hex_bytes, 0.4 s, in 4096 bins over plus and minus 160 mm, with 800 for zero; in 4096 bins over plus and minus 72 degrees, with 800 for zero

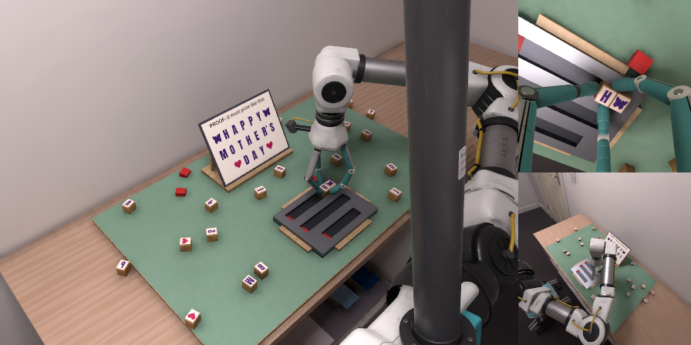R 153 740 781, 4 100 2, 72 -4 69, 21, tips 0 -13 198, 16 8 200, -17 8 200. Base. Camera 780, 0 66 75, 100 0 0

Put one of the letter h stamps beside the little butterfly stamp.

800800800800800800D848007B88058318177FB7CD8217FA800800800
